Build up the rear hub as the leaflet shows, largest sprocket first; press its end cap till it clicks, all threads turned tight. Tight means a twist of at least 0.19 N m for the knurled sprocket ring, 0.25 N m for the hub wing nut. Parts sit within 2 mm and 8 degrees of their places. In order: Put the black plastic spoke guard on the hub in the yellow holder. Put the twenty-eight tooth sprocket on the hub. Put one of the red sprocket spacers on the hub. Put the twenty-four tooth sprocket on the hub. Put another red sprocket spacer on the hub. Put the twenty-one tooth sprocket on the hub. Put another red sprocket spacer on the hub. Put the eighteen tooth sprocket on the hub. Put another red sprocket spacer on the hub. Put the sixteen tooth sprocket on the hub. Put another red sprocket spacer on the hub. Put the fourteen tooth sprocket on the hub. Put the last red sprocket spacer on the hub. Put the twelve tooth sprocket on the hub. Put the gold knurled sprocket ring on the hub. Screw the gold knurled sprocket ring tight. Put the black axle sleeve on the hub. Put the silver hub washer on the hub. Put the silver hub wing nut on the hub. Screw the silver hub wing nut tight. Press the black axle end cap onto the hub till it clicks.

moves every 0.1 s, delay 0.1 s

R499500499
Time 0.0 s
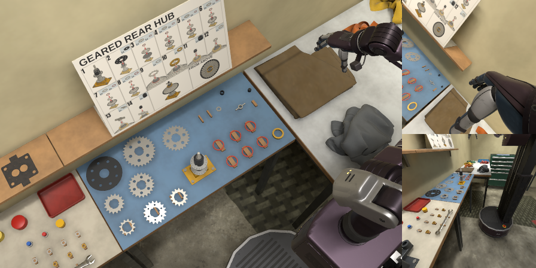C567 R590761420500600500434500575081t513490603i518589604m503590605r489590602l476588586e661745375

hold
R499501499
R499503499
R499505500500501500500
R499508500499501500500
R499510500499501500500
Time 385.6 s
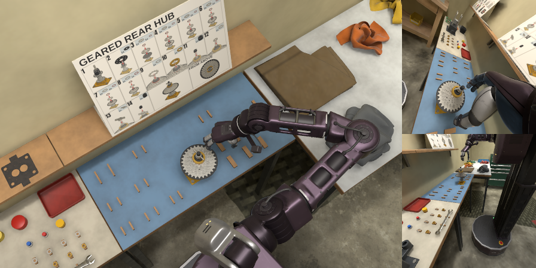C567 R513809372500600500400500501060t512503604i520576605m505576605r492534553l482533549e600761357

hold
hold
Rr500499501l500500501
hold
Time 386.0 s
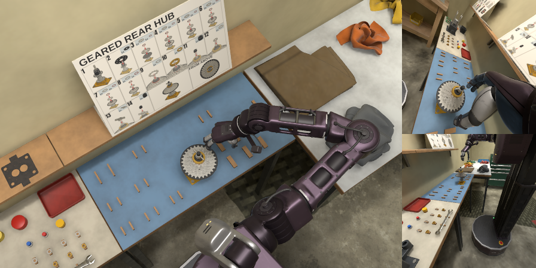C567 R513809372500600500400500501060t512503604i520576605m505576605r492534555l482533549e600761357

hold
hold
hold
hold
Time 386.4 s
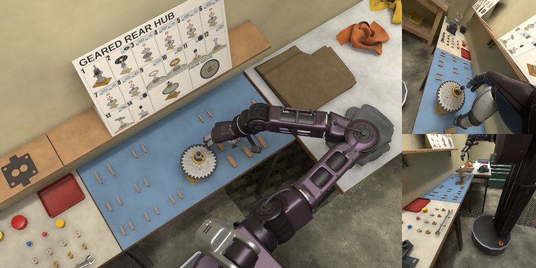C567 R513809372500600500400500501060t512503604i520576605m505576605r492534556l482533550e600761357

done
